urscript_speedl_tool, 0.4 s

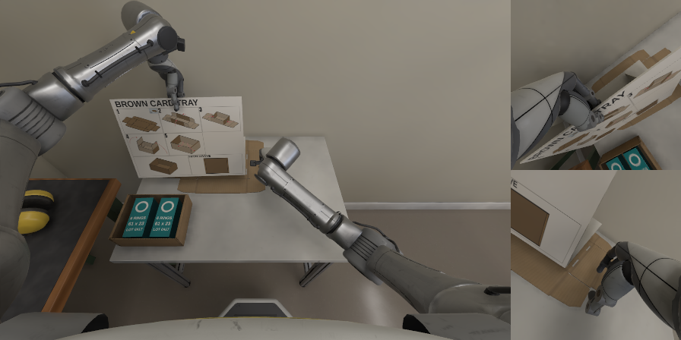R 29 655 499, -12 99 -6, -13 5 99, 27, tips 15 21 123, 16 81 124, 6 47 80, -11 43 71. L -256 413 585, -1 87 -50, -1 -50 -87, 0, tips 17 -39 134, 26 -52 135, 7 -52 134, -11 -51 131. Base. Head 0 52. Camera 731, 0 79 61, 100 0 0

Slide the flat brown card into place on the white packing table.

speedl(in_tool([0.123, 0.145, 0.114, 0.02, 0.01, -0.09]), a=5) # right
rq_move(188) # right
set_thumb([0.000, 0.000, 0.000]) # right
set_index([0.000, 0.000, 0.000]) # right
set_middle([0.000, 0.000, 0.000]) # right
set_ring([0.000, 0.000, 0.000]) # right
speedl(in_tool([-0.162, -0.012, 0.043, 0.00, 0.00, 0.00]), a=5) # left
rq_move(255) # left
set_thumb([0.000, 0.000, 0.002]) # left
set_index([0.000, -0.003, 0.001]) # left
set_middle([0.000, 0.000, 0.000]) # left
set_ring([0.000, 0.000, 0.000]) # left
set_base([0.000, 0.000, 0.000])
set_head([0.00, 0.00])
